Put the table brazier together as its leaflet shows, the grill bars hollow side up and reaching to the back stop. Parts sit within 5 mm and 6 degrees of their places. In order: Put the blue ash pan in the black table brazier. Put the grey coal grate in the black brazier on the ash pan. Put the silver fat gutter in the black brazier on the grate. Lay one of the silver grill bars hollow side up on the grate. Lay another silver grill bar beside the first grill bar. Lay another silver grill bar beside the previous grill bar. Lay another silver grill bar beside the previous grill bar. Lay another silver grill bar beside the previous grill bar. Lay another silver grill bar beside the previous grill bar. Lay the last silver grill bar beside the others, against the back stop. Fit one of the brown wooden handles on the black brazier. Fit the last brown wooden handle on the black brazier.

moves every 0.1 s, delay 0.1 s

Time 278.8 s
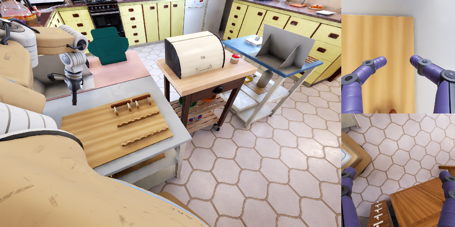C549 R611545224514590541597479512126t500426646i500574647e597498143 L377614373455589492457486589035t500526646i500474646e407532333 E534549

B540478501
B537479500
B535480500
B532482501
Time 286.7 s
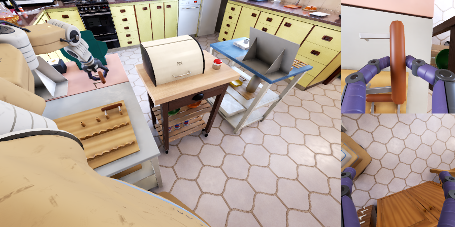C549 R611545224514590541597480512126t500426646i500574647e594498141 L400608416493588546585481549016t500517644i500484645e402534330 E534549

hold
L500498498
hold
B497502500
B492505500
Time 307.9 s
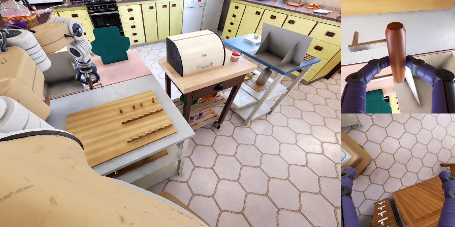C549 R610545224514590541597480512126t500426646i500574647e594498141 L388608402465590526414480452016t500516645i500483646e405537332 E534549

B451528499
B449529499
B446530499
B443532499
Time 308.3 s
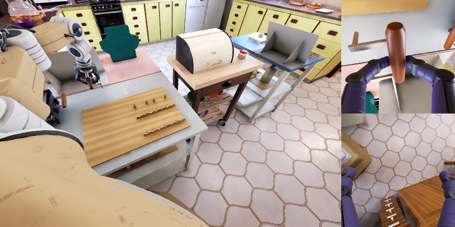C549 R610545224514590541597479512126t500426646i500574647e594498141 L388608402465590526414481452016t500516645i500483646e405537332 E534549

B440534499
B438535499
B437535499
B436536499
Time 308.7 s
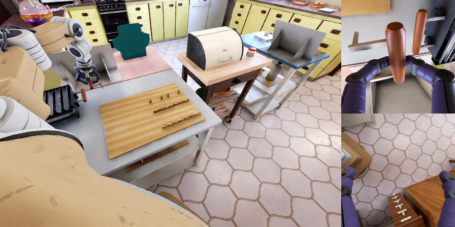C549 R610545224514590541597480512126t500426646i500574647e594498141 L388608402465590526414481452016t500516645i500483646e405537332 E534549

B437536499
B436536499
B436536499
B438535499
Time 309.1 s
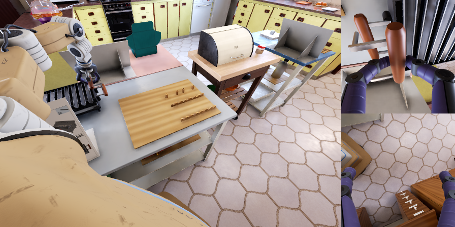C549 R611545224514590541597480512126t500426646i500574647e594498141 L389609402465590526414480452016t500516645i500483646e406537333 E534549

B440534499
B441533499
B445531499
B449530499
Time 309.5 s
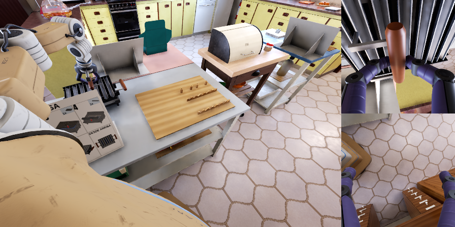C549 R611545224514590541597479512126t500426646i500574647e595498142 L389609402465590526414481452016t500516645i500483646e406537333 E534549

B452528499
B454526499
B459523500
B464520500
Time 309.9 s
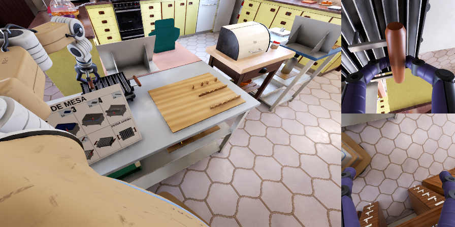C549 R611545224514590541597480512126t500426646i500574647e595498142 L389609402465590526414481452016t500516645i500483646e406537333 E534549

B468518499
B473515499
B478512500
B483510500
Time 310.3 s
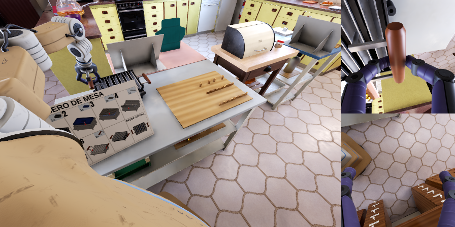C549 R611545224514590541597479512126t500426646i500574647e595498142 L389608402465590526414481452016t500516645i500483646e406537333 E534549

B488507500
hold
hold
hold
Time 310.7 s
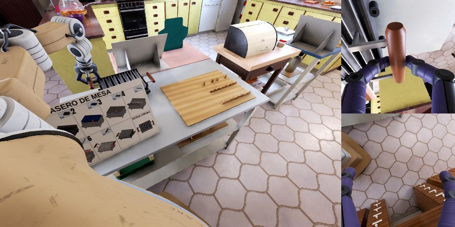C549 R611545224514590541597479512126t500426646i500574647e595498142 L389609402465590526414481452016t500516645i500483646e407537333 E534549

hold
hold
hold
L497501496
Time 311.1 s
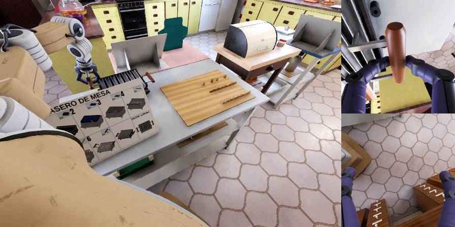C549 R611545224514590541597480512126t500426646i500574647e594498141 L389608402465590526414480452016t500516645i500483646e406537333 E534549

L494505494
L489510490499499500500
L486513488i500539476
L488516489
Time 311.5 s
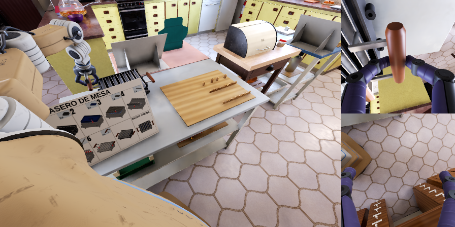C549 R611545224514590541597480512126t500426646i500574647e594498141 L386611400465590526415480452016t500516645i500483646e404538331 E534549

L493517493
L497514496
L501510498
L502505499
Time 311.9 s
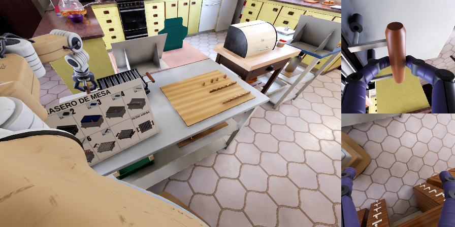C549 R611545224514590541597479512126t500426646i500574647e595498142 L383619398465590525415480452016t500516645i500483646e401541330 E534549

hold
hold
hold
L500498499
L500501500
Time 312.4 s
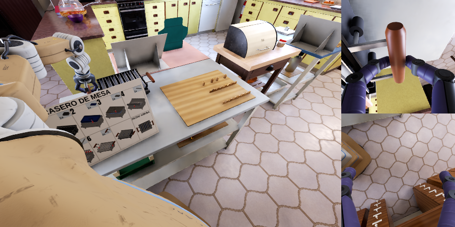C549 R611545224514590541597480512126t500426646i500574647e594498142 L383620398465590525415480452016t500516645i500483646e402542330 E534549

L500502500500499500500
L501502499
L501501498
L501501498
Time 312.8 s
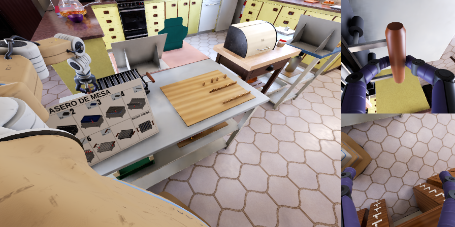C549 R611545224514590541597480512126t500426646i500574647e594498141 L383622398465590524415480451016t500516645i500483646e403542331 E534549

L500501499
L500502499
L500503499
L501503498
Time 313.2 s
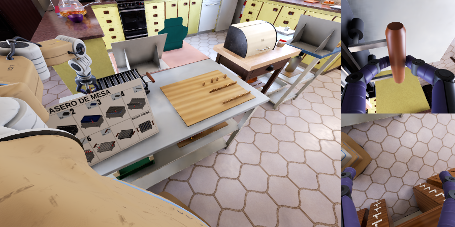C549 R611545224514590541597480512126t500426646i500574647e594498142 L383624398465590525415480451016t500516645i500483646e403543331 E534549

L501503498
L500503498
L500504499
L500504499
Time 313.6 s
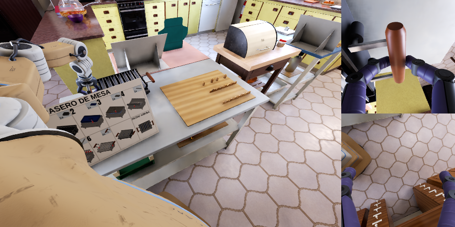C549 R611545224514590541597480512126t500426646i500574647e594498142 L383626398465590524415480451016t500516645i500483646e403544331 E534549

L500503499
L500503498
L500502498
hold
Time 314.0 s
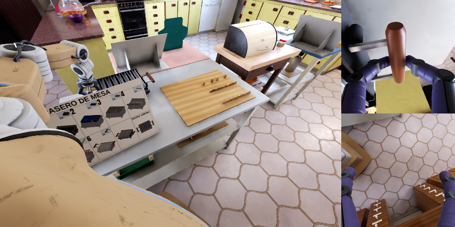C549 R611545224514590541597480512126t500426646i500574647e594498141 L383628398465590524415480451016t500516645i500483646e404545331 E534549

hold
hold
Lt500487495i500522490
Lt500501500i500501500
Lt500502500i500498500
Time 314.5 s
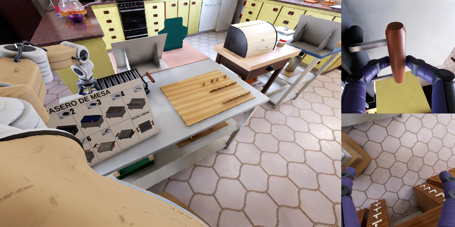C549 R611545224514590541597480512126t500426646i500574647e594498141 L383628398465590525415480451017t500517645i500483646e404545331 E534549

L500498499i500499500
hold
L499498498t500503500i500498500
L499495497
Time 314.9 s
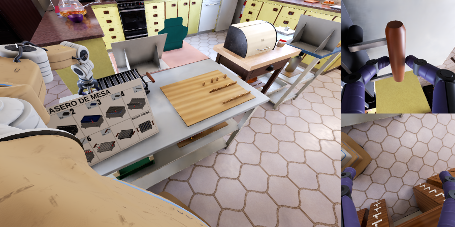C549 R611545224514590541597480512126t500426646i500574647e594498141 L383628398465590525415480451023t500520645i500480646e404545331 E534549

L499489498t500502500i500498499
L500480499
L501472499
L501464498503500501500
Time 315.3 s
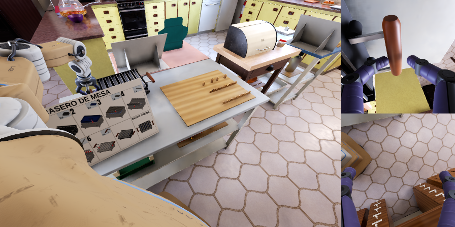C549 R611545224514590541597480512126t500426646i500574647e594498141 L382623398465590525415480451027t500522645i500478646e403543331 E534549

L500460498507500503500t500501501i500499501
L500461498509500505500t500502501
L501469498510500506500
L501479498509500505500
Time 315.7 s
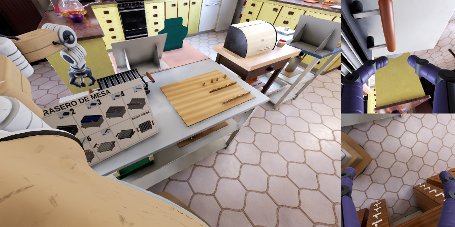C549 R611545224514590541597479512126t500426646i500574647e594498142 L382608398461586533416481449029t500523646i500477646e396539326 E534549

L501486498508500503500
L501491498505500502500
hold
L500497499
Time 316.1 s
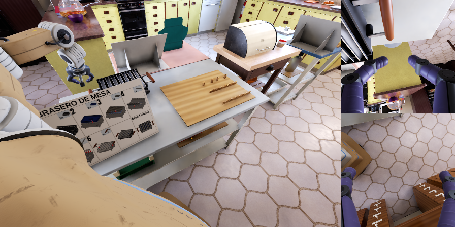C549 R611545224514590541597480512126t500426646i500574647e594498142 L383603398457581541417482448030t500523646i500477647e392538322 E534549

hold
hold
hold
hold
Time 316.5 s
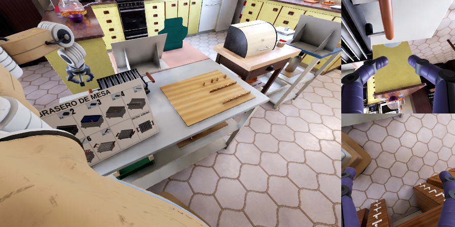C549 R611545224514590541597480512126t500426646i500574647e594498142 L383603398457581541417482448030t500523646i500477647e392538322 E534549

hold
hold
hold
hold
